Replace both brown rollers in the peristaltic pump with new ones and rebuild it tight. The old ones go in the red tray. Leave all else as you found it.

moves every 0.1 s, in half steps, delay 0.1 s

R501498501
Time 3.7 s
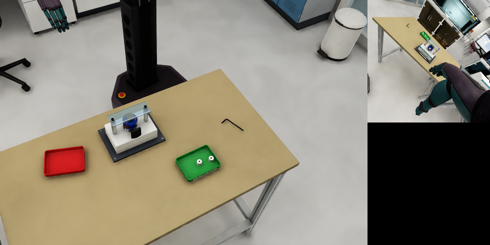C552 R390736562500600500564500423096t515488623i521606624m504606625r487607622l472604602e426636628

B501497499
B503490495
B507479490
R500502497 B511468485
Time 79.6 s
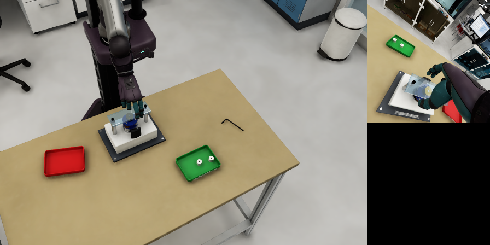C552 R473767477500600500532500405072t515504625i523590626m506590625r490540566l479539560e440662569

R504528504l500500499
hold
hold
hold
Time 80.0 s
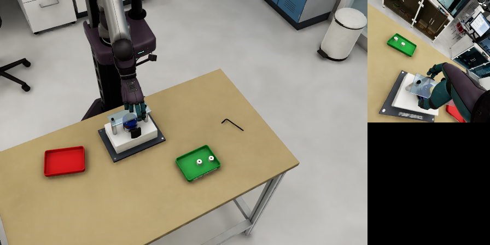C552 R474771477500600500532500405072t515504625i523590626m506590625r490540566l479539559e441663567

R499500501
hold
hold
hold
R497500500
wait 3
Rt500503500i500497500m500496500
Rt500504500i500496500m500495500
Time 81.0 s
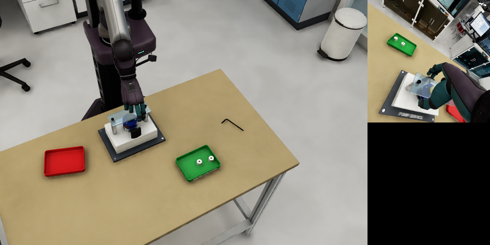C552 R474771477500600500532500405072t515504625i523590626m506590625r490540566l479539559e441663567

Rt500504500i500496500m500495500
Rt500504500i500496500m500495500
Rt500504500i500496500m500495500
Rt500504500i500495500m500495500
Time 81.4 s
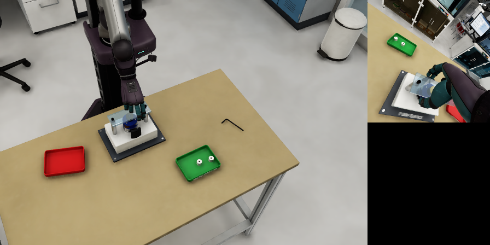C552 R474771477500600500532500405060t515509625i523585626m506583625r490540566l479539559e441663567

Rt500504500i500495500m500501500
Rt500499500i500495500
Ri500495500
Rt500501500i500499500m500499500
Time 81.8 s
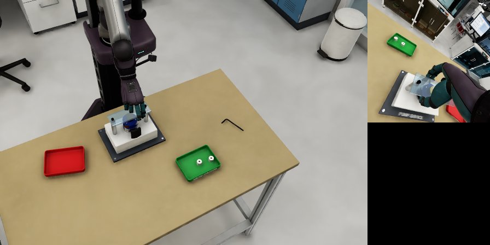C552 R474771477500600500532500405057t515510625i523579626m506583625r490540566l479539559e441663567

Rt500508500i500498500m500496500r500500499
Rt501514499i500495499m500494499r500500497l501500497
Rt501515499i500493499m500493499
R499496501r500500497
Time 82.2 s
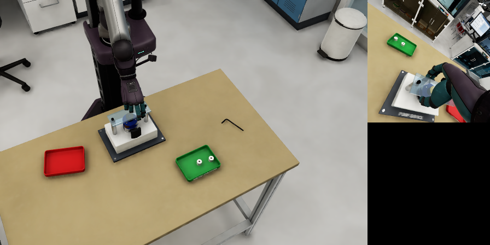C552 R474771477500600500532500405053t515512625i524578625m506582625r490540563l479539557e441663567

R499492501t501515498i499491499m500492498r500500497l501500498
R499490501l500500498
R499488501r500500497l500500498
Rl500500498
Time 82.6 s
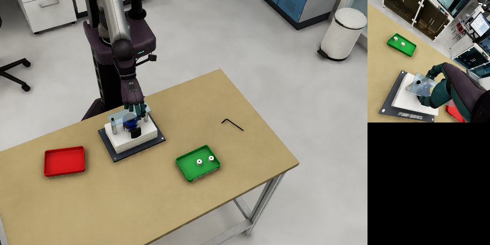C552 R474770477500600500532500405052t515512624i524578625m506581625r491540561l479539555e441663567

Rr500501497l500501498
hold
hold
R492498511500488500500r499501499l500501499
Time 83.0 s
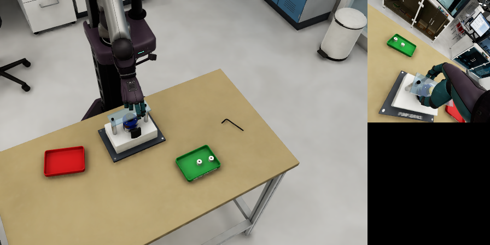C552 R474770477500600500532500405052t515512624i524578625m506581625r491541558l479540553e441663568

R486498523500474500500
R476498533500460500500
R470498535500452500500r500501499l500501499
R465496538500446500500
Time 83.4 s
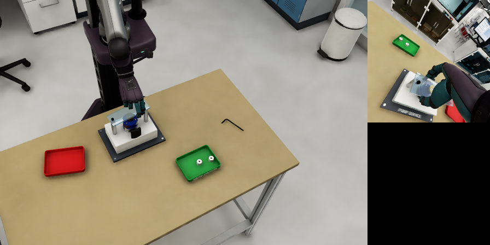C552 R472770480499600501545501411052t515512624i524578625m506581625r490542557l478541552e434663569

R462496538499442499500
R456496535499438499500
R451496536499434499500
R445496530499430499500e432516489
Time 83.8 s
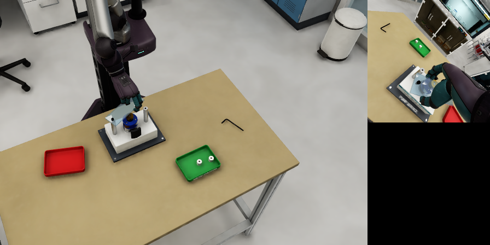C552 R465769486499600500571501430052t515512624i524578625m506581625r490542556l478542551e426664570

R439498527500428497500
R434500521501426499500
R431502516500424500500
R429502509500424500500
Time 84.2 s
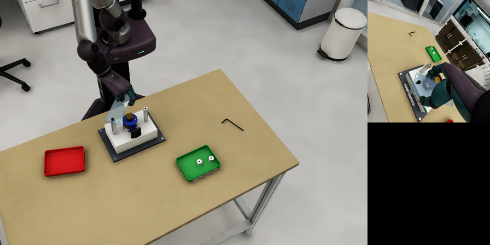C552 R456769490500600500593500464052t515512624i524578625m506581625r490542556l478542551e414667566

R428504502500422500500
R428506493501422501500
R431506485501424501500
R435506478501424501500
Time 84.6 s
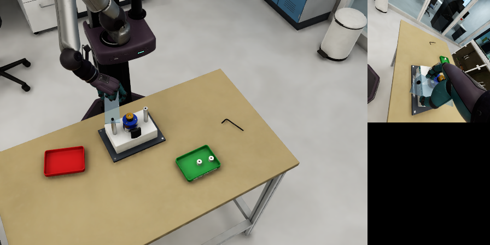C552 R445770490500600499600500507052t515512624i524578625m506581625r490542556l478542551e403675557

R439506473501426501500
R443506469501428501500
R448506465501430501500
R455504461500434500500
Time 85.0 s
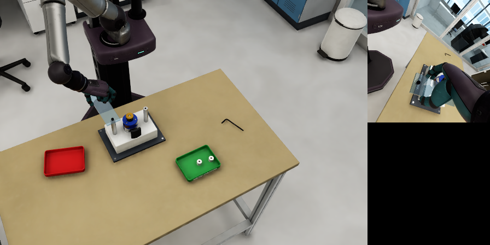C552 R435771485500600500589500547052t515512624i524578625m506581625r490542556l478542551e397684546

R462504459500438500500
R467502459499442501500
R474502460500446503500
R480500463500450503500t503515498m500493499r500501500
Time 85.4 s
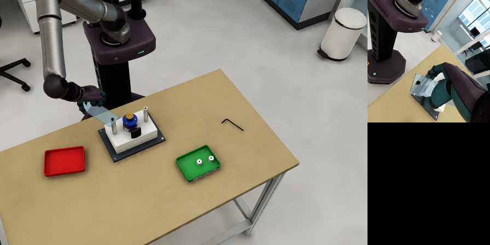C552 R428772478501600500567500574052t515512624i524578625m506581625r490542556l478542551e396692535

R484500468501456501500t502512499i499494499m500495499
R490498479500470500500t501504500i500498500m500498500r499500500
R494498489t499499500i500501500m500501500r500499500
Rt500497500i500503500m500503500
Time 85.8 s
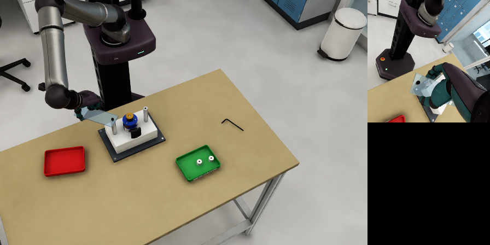C552 R426772473500600500549500587054t515511624i524578626m506581625r490543556l478542551e398696529

Rt500495500i500505500m500505500
Rt500491500i500512500m500509500r500499504l501498502
Rt500494500i500509500m500506500l500499503
Rr500499507l500498505
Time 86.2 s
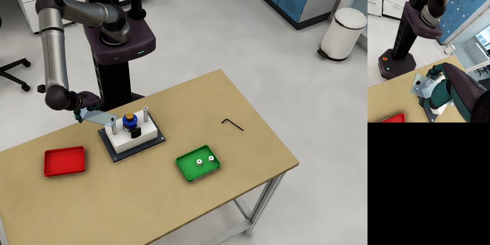C552 R426772472500600500547500588070t514504624i524588626m506589625r490541558l478541552e398697529

Rt501500500l500499504
Rr500499504l500500502
Rr500500502l501500502
Rr500500502
